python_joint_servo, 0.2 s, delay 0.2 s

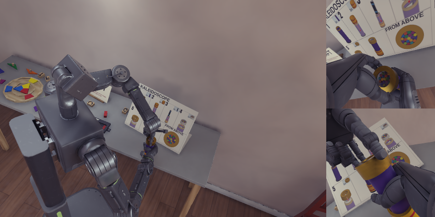R joints 7 26 -44 88 -6 5 109, 473 -11 855, 18 95 -25, 98 -17 4, 11, tips 13 17 103, 17 45 103, 4 37 101, -10 42 101, -20 53 92. L joints 93 -1 -121 87 82 -76 145, 464 -38 919, -17 -22 -96, -55 -78 28, 67, tips 13 1 104, 20 -79 105, 5 -79 105, -8 -34 56, -18 -33 50. Torso joints 803. Base. Camera -148 -701 2128, 49 49 -72, 80 -59 14
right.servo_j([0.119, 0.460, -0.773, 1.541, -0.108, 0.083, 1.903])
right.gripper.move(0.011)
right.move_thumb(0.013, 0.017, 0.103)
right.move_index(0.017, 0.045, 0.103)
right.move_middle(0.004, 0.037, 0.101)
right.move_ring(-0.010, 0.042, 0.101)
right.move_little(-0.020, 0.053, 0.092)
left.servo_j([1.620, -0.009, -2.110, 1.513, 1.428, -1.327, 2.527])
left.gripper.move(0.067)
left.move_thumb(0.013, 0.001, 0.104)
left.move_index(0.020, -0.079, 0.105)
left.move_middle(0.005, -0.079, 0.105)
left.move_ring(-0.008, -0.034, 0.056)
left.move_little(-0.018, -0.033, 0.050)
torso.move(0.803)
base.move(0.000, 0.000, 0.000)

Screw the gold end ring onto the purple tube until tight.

right.servo_j([0.120, 0.462, -0.779, 1.535, -0.101, 0.080, 1.916])
right.gripper.move(0.000)
right.move_thumb(0.013, 0.039, 0.099)
right.move_index(0.017, 0.038, 0.101)
right.move_middle(0.004, 0.037, 0.100)
right.move_ring(-0.009, 0.036, 0.098)
right.move_little(-0.033, 0.050, 0.091)
left.servo_j([1.590, -0.044, -2.079, 1.420, 1.541, -1.426, 2.775])
left.gripper.move(0.054)
left.move_thumb(0.012, -0.004, 0.104)
left.move_index(0.020, -0.071, 0.105)
left.move_middle(0.005, -0.071, 0.105)
left.move_ring(-0.008, -0.034, 0.055)
left.move_little(-0.018, -0.033, 0.049)
torso.move(0.802)
